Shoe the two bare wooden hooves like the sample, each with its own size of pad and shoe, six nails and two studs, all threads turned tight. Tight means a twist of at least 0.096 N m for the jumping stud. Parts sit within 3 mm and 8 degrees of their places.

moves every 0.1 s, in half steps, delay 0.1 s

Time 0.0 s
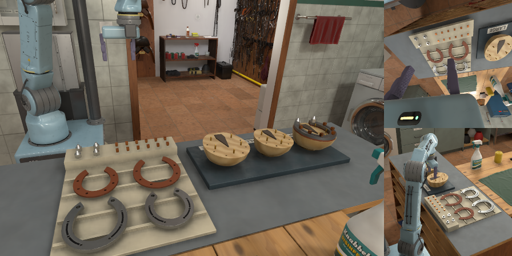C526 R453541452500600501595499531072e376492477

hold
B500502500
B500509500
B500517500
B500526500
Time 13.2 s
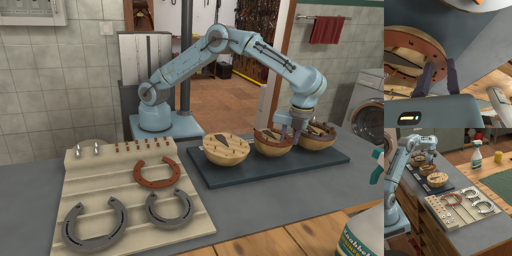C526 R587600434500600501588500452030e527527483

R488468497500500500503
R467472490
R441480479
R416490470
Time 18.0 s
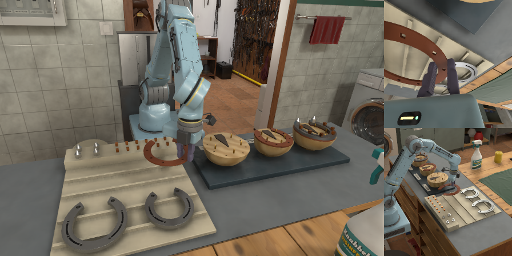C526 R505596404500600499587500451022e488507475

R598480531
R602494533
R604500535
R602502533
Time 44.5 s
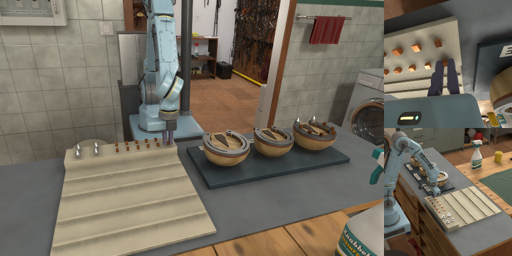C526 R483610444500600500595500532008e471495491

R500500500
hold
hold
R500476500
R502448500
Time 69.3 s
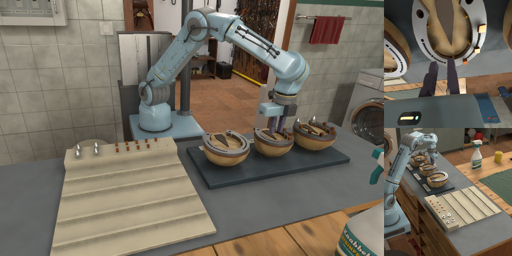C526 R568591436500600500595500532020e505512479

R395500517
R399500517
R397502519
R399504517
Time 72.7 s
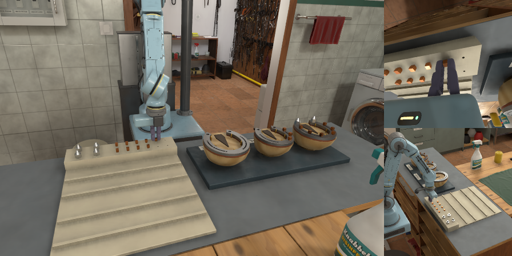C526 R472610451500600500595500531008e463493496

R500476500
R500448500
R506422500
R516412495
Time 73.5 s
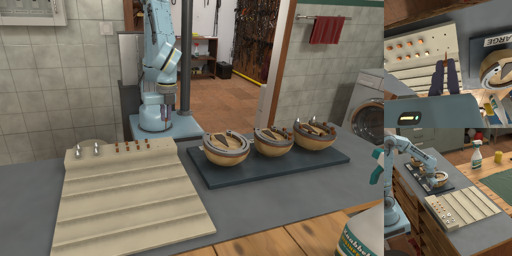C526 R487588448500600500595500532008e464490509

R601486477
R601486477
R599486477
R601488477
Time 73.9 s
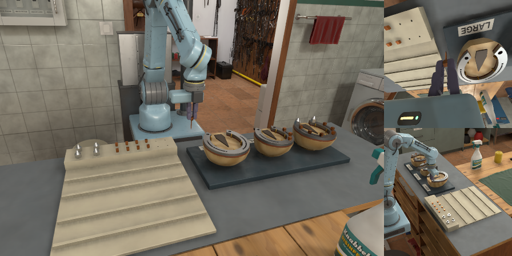C526 R509585443500600500595500532008e471492500

R599492477
R599494479
R601494479498498500500
R601494477e546528452
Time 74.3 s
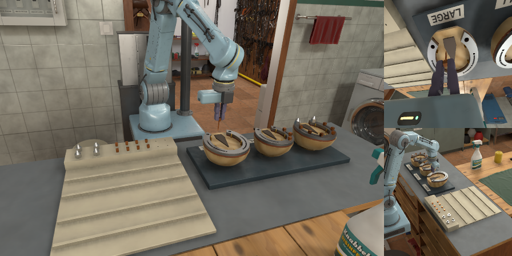C526 R531583438500600500595500532008e481497491

R599494477
R599496475
R599496479500500498500
R601498477
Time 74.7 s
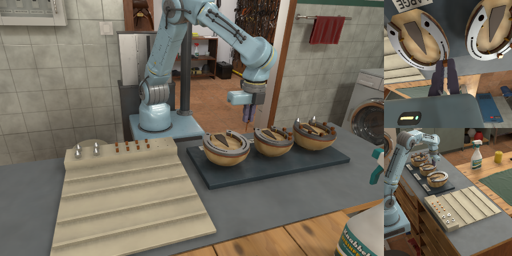C526 R553582433500600500595500533008e493505481

R597500477
R587504480
R559514487
R526522495
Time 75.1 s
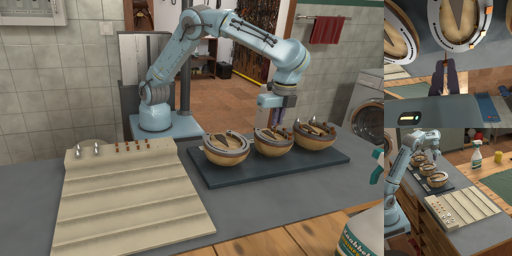C526 R572583430500600500595500533008e506515475

R508516498
R502508498
R500504500
R500502500
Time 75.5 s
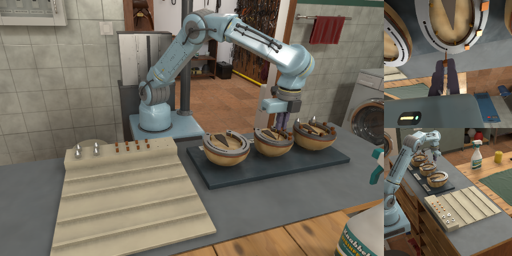C526 R573585429500600500595500533008e507516474

hold
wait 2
R500502502
R500506504
R500508502
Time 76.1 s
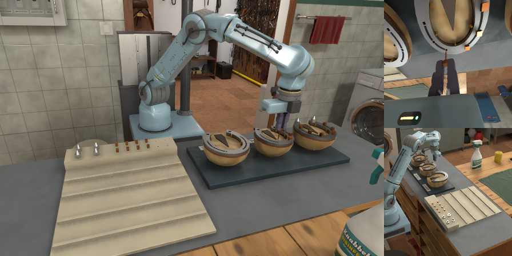C526 R573586430500600500595500533008e507516474

R502508498
R500510496
R500514498
R500524500
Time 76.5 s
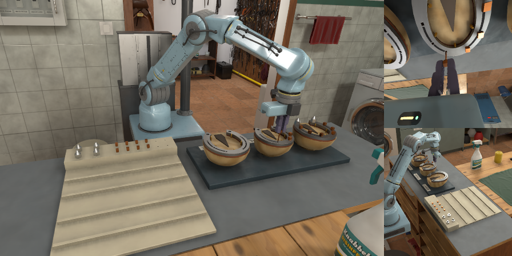C526 R573588429500600500595500533008e508517473

R500536502
R500534500
R500524500
R500514500
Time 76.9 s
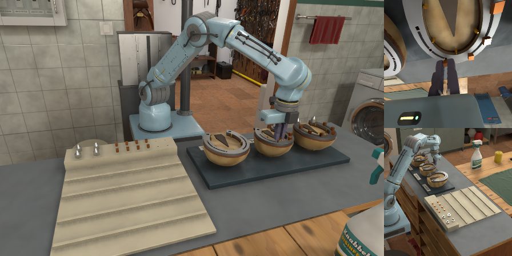C526 R573595429500600500595500532008e509519472

hold
hold
hold
R500500500500500500510
R500500500500500500508
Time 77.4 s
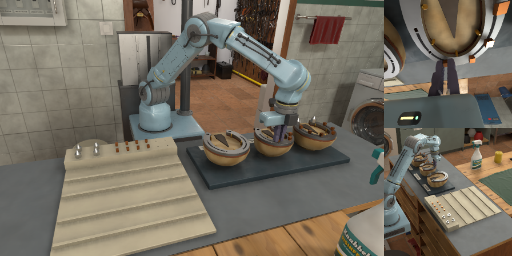C526 R573596429500600500595500533012e509519472

hold
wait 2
R502498502
R504492502
R504480500
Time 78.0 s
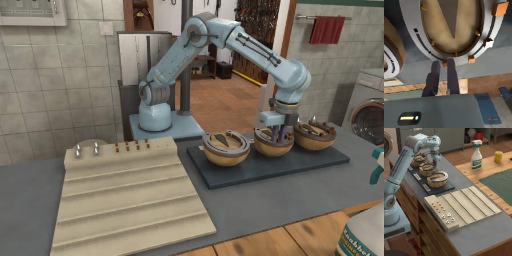C526 R574595430500600500595500532016e509519472

R496472500500500500504
R470478503
R440490505
R412496508
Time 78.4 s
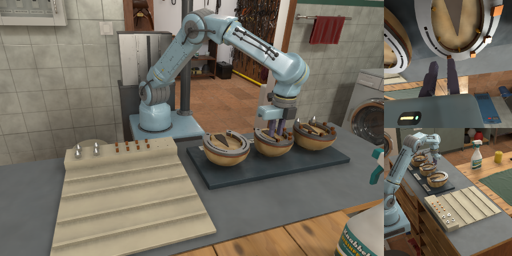C526 R567591430500600500595500532020e504514474

R398500511
R390502511
R390502509
R390504511
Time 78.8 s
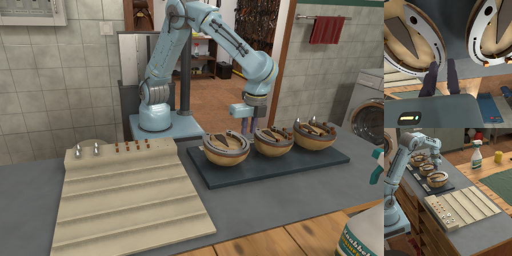C526 R544591432501600500595499532020e489504480

R388506511
R392506511
R390506509
R394506511
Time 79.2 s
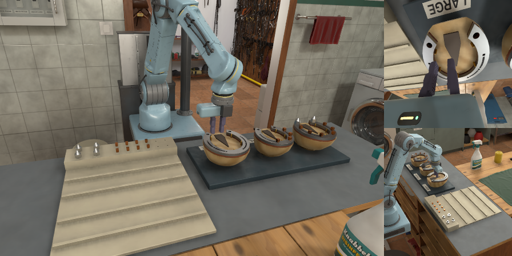C526 R520592434501600500595499532020e477497487

R390510511
R392516511
R392522509500502502500
R394526509
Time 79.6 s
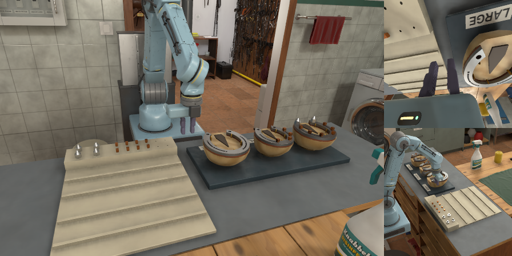C526 R496596436500600500595500532020e468494493

R394528511
R396528511
R404526509
R432522505
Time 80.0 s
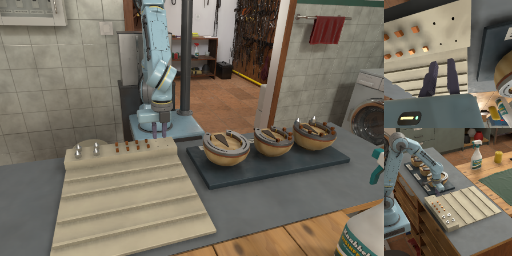C526 R473602438500600500595500531020e461493494

R464520504
R484514503
R492506500
R498502500
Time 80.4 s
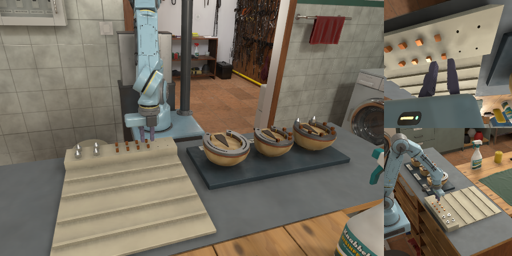C526 R468605439500600499595500531020e460494492

hold
hold
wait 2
R500512500
R502524500
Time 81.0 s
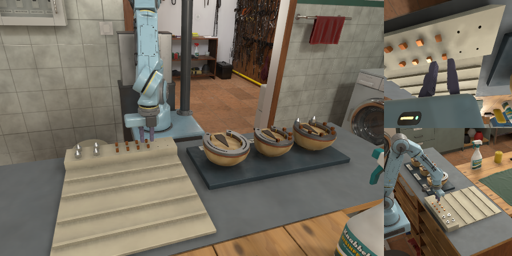C526 R468606439500600499595500531020e460494492

R502524500502500500500
R500518500502500500480
R496510498500500500500
R494504498
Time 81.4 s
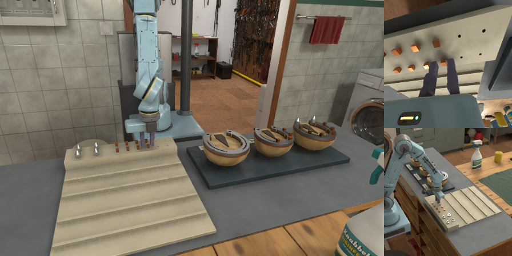C526 R468610439500600500595500531013e460495488

R496500498
hold
hold
hold
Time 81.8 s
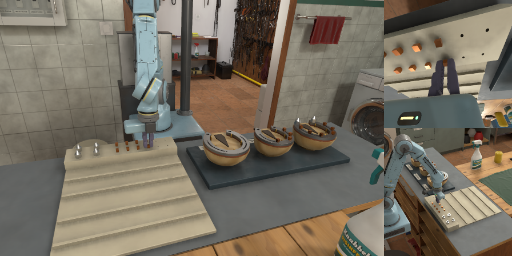C526 R467610438500600500595500531008e460495488

R500474500
R502444500
R508418502
R522410497
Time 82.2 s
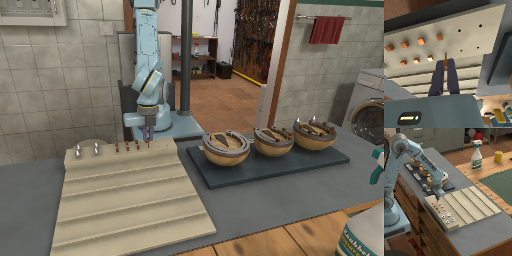C526 R468599438500600500595500531008e460492497

R556430495
R588456494
R604476493
R606484493
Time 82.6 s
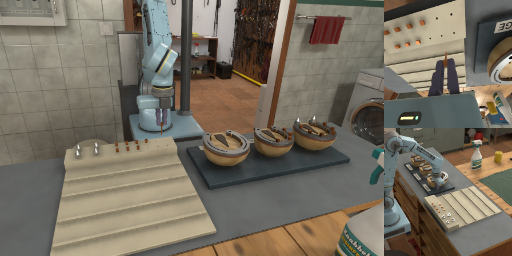C526 R485588438500600500595500532008e464491501

R608486493
R610486493
R608486493
R606488493e528516465
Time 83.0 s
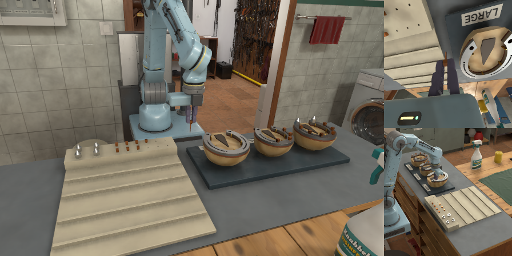C526 R508585436500600500595500532008e470493495

R610492493
R606494493
R610494493
R610494493
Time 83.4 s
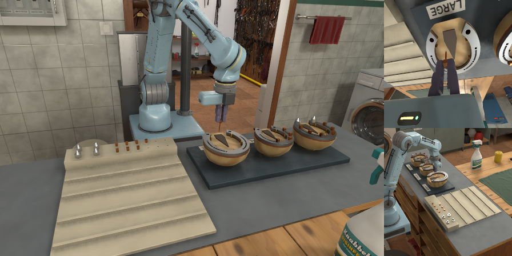C526 R533583435499600501595500532008e480498486

R608494493
R608496493
R606498493
R594502493
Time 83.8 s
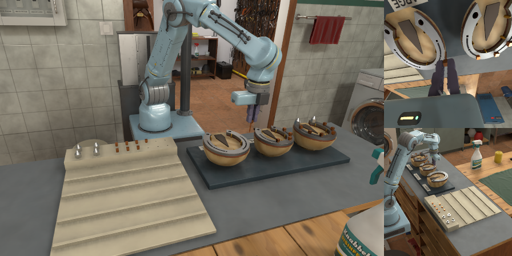C526 R556582434499600501595500532008e494506479

R566512497498500498500
R530522499
R510516498
R506510498
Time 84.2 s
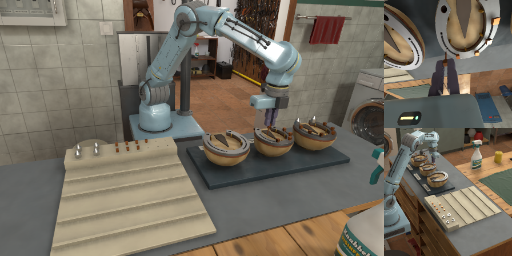C526 R566585433500600500595500532008e501511476

R502504500
hold
hold
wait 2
R498504502
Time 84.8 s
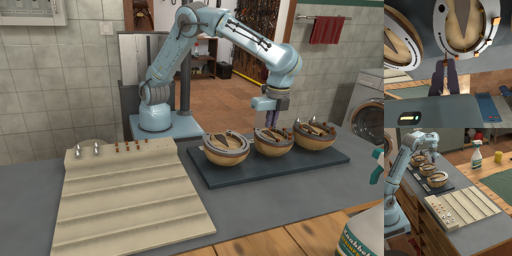C526 R566585433500600500595500532008e501511476

R498506504502500498500
R498508500
R498508496
R500510498
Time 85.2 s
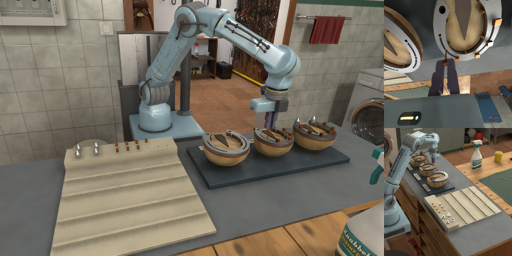C526 R566587433501600501595499532008e500511475

R500512500
R500526502
R500538502
R500534500
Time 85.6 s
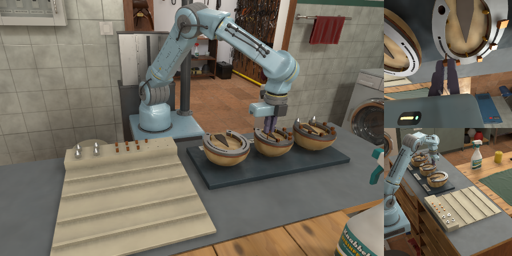C526 R566592433501600501595499532008e501513474

R500524500
R500512500
hold
hold
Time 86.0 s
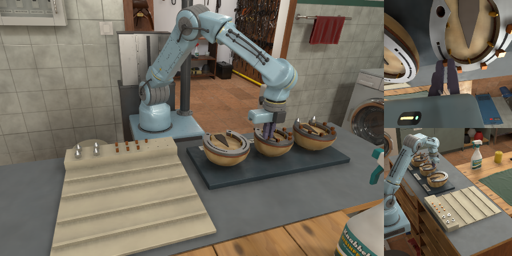C526 R566596433501600501595499532008e502514474

R500502500500498500510
R500502500500498500508
hold
hold
R502498500
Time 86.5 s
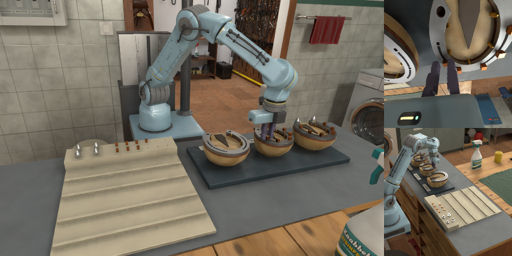C526 R566596433501600501595499533016e502514473

R504496500
R502486502
R500474502
R486472503500502500504
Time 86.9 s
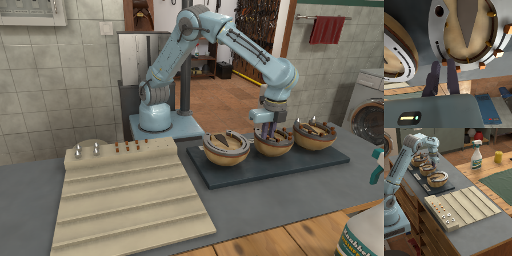C526 R566594434501600501595499533016e502513474

R460484506
R428494509
R407498515
R397502517
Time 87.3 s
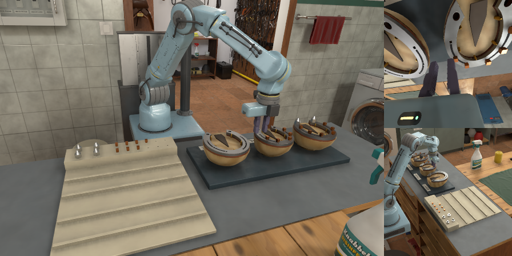C526 R555591435501600501595499532020e492506479

R397504517
R397506515
R395506515
R395506517
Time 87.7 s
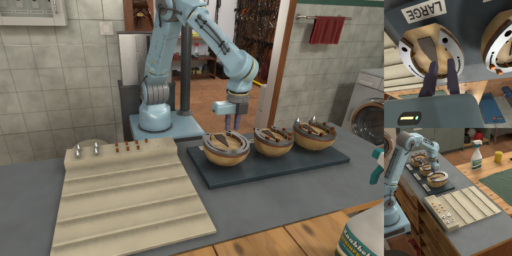C526 R532592438501600500595499532020e479498487

R395506517
R397508515500500502500
R395514515
R397518517
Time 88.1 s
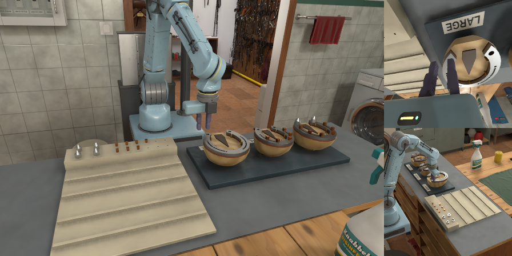C526 R509594442501600500595499532020e470493495

R399522517
R399522515
R397522517
R399522517
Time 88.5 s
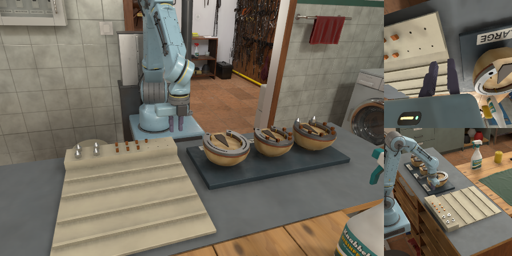C526 R486599445501600500595499531020e463491500

R403522515500500502500
R420522512
R450520508
R478516503
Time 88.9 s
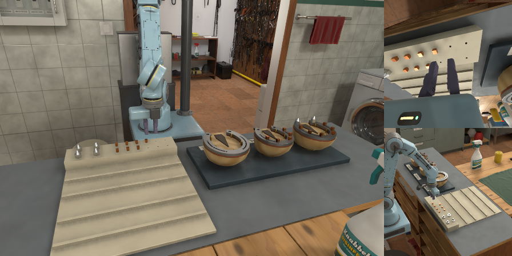C526 R467603448501600500595499531020e459491500

R490510500
R494504500
R498502500
hold
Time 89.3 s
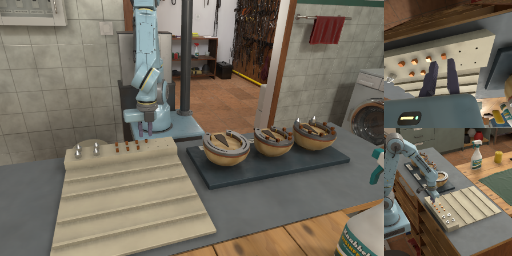C526 R465605448500600500595500531020e459492499

hold
hold
hold
R500512500
R500524500
